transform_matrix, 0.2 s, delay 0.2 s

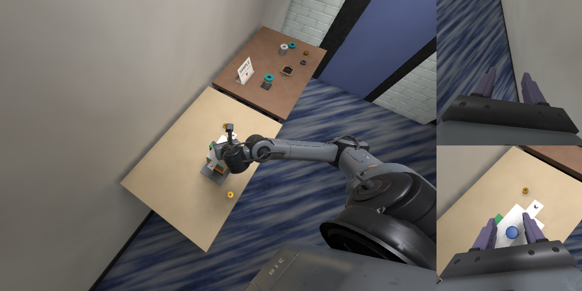R 433 -257 213, 61 -27 -75, -41 -91 0, 54. L 304 765 268, 3 65 -76, 100 -4 0, 54. Base. Head -41 65. Camera 206 -40 869, 32 -27 -91, -65 -76 0
right matrix: 0.680 -0.410 0.608 0.433 -0.308 -0.912 -0.271 -0.257 0.666 -0.003 -0.746 0.213; gripper: 0.054
left matrix: 0.031 0.999 0.027 0.304 0.758 -0.041 0.651 0.765 0.652 0.000 -0.759 0.268; gripper: 0.054
base: 0.000 0.000 0.000
head: -0.713 1.139

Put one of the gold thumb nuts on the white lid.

right matrix: 0.759 -0.411 0.505 0.473 -0.342 -0.912 -0.227 -0.285 0.554 0.000 -0.832 0.216
left matrix: 0.033 0.999 0.026 0.305 0.758 -0.042 0.651 0.766 0.651 -0.001 -0.759 0.268
